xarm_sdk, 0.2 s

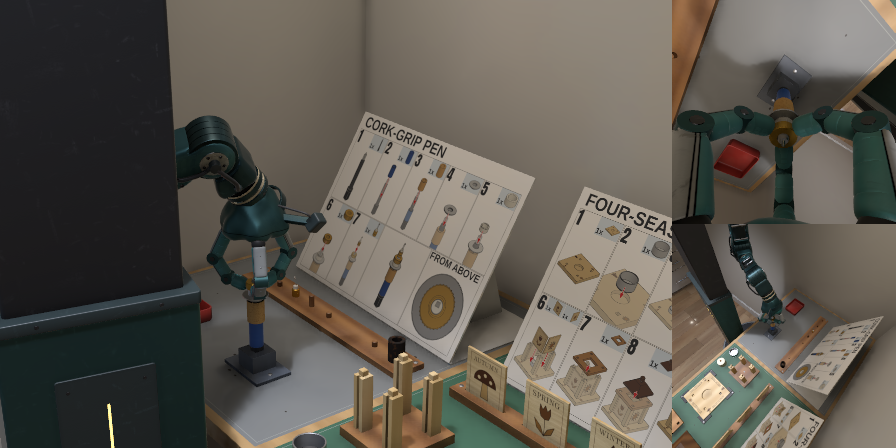R 48 -259 926, 1 1 -100, -31 95 1, 21, tips 0 -19 135, 16 9 135, -16 9 135. Base. Camera -1234 183 1584, 85 -37 -38, -40 -91 0
arm.set_servo_cartesian([48.1, -258.9, 926.0, 179.4, 0.8, -161.9])
arm.set_gripper_position(118)
arm.move_thumb(0.0, -19.1, 135.3)
arm.move_index(15.5, 9.0, 135.0)
arm.move_middle(-16.1, 9.3, 135.3)
base.move(0.0, 0.0, 0.0)

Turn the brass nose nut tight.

arm.set_servo_cartesian([48.6, -260.4, 926.9, 179.9, -0.2, -177.9])
arm.set_gripper_position(33)
arm.move_thumb(0.0, -18.1, 135.3)
arm.move_index(14.5, 9.0, 135.0)
arm.move_middle(-15.2, 9.3, 135.3)
base.move(-0.1, 0.0, 0.0)
